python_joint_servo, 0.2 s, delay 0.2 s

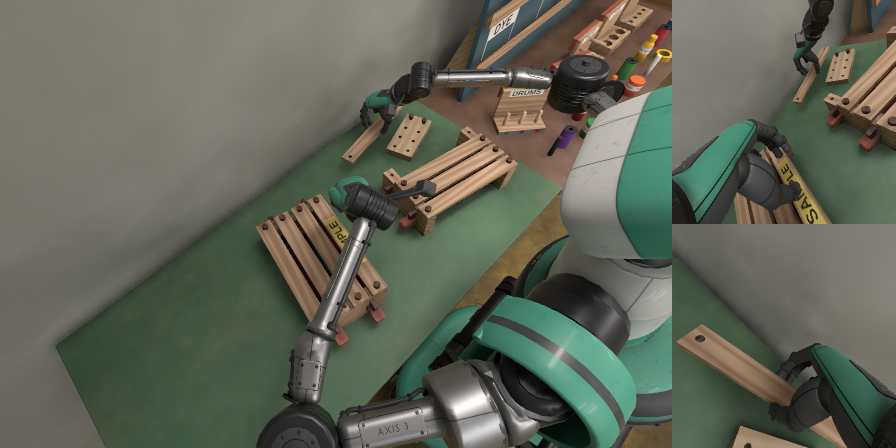R joints 92 40 -89 78 64 -52 35, 682 -179 63, 2 0 -100, 98 18 2, 33, tips 15 22 124, 23 70 126, 6 70 125, -10 42 57, -22 41 52. L joints 96 66 -75 132 71 -69 44, 453 123 181, 3 -3 -100, -89 44 -4, 42, tips 15 -18 125, 24 -75 125, 6 -75 126, -10 -40 66, -21 -39 60. Torso joints 204. Base. Camera 157 421 828, 41 -32 -85, -69 -72 -6
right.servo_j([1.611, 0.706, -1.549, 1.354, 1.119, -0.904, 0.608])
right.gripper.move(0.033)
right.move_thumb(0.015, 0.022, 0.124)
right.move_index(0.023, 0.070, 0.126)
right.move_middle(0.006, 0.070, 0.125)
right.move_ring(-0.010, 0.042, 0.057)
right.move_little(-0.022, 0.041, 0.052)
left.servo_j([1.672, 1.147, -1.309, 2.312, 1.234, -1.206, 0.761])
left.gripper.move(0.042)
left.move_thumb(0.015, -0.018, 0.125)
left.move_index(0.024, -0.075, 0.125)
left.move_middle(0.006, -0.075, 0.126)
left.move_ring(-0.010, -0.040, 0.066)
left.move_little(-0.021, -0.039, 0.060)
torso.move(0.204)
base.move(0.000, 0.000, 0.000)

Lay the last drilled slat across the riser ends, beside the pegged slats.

right.servo_j([1.697, 0.878, -1.568, 1.703, 1.038, -1.100, 0.909])
right.gripper.move(0.018)
right.move_thumb(0.016, 0.037, 0.121)
right.move_index(0.023, 0.063, 0.124)
right.move_middle(0.007, 0.063, 0.123)
right.move_ring(-0.011, 0.043, 0.056)
right.move_little(-0.022, 0.042, 0.051)
left.servo_j([1.672, 1.147, -1.308, 2.312, 1.235, -1.207, 0.761])
left.move_thumb(0.016, -0.018, 0.125)
left.move_middle(0.006, -0.074, 0.126)
